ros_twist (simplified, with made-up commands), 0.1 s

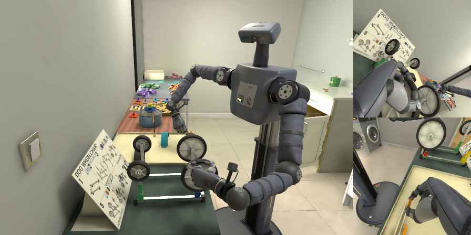R 246 -373 886, -45 23 -87, 45 89 0, 8, tips 15 31 124, 17 63 125, 7 44 64, -10 41 57, -21 41 52. L 501 196 1044, -45 -89 1, -89 45 1, 19, tips 17 -23 106, 17 -70 108, 6 -44 75, -10 -41 66, -22 -39 60. Base. Camera 939 869 1523, -41 -84 -35, -90 44 1

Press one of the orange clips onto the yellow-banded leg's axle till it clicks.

right_twist: {linear: {x: 0.000, y: 0.001, z: 0.004}, angular: {x: 0.00, y: 0.00, z: 0.00}}
right_gripper: {position: 0.000}
right_thumb: {thumb_x: 0.000, thumb_y: 0.000, thumb_z: 0.000}
right_index: {index_x: 0.000, index_y: 0.000, index_z: 0.000}
right_middle: {middle_x: 0.000, middle_y: 0.000, middle_z: 0.000}
right_ring: {ring_x: 0.000, ring_y: 0.000, ring_z: 0.000}
right_little: {little_x: -0.004, little_y: 0.009, little_z: -0.006}
left_twist: {linear: {x: 0.000, y: 0.000, z: 0.000}, angular: {x: 0.00, y: 0.00, z: 0.00}}
left_gripper: {position: 0.019}
left_thumb: {thumb_x: 0.000, thumb_y: 0.000, thumb_z: 0.000}
left_index: {index_x: 0.000, index_y: 0.000, index_z: 0.000}
left_middle: {middle_x: 0.000, middle_y: 0.000, middle_z: 0.000}
left_ring: {ring_x: 0.000, ring_y: 0.000, ring_z: 0.000}
left_little: {little_x: 0.000, little_y: 0.000, little_z: 0.000}
cmd_vel: {linear: {x: 0.000, y: 0.000}, angular: {z: 0.00}}
